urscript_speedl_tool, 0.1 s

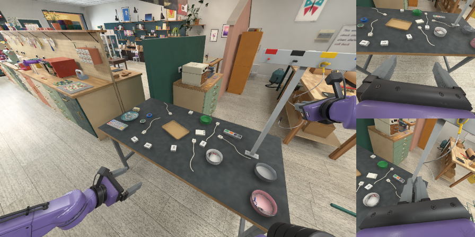R 478 233 397, 28 42 87, 89 -45 -6, 12. L -207 522 266, 49 53 70, 78 9 -62, 94. Base. Camera 752, 0 59 80, 100 0 0

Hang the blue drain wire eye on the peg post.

speedl(in_tool([-0.087, -0.110, 0.019, 0.30, -0.08, -0.65]), a=5) # right
rq_move(223) # right
speedl(in_tool([0.000, 0.000, 0.000, 0.00, 0.00, 0.00]), a=5) # left
rq_move(0) # left
set_base([0.000, 0.000, 0.00])
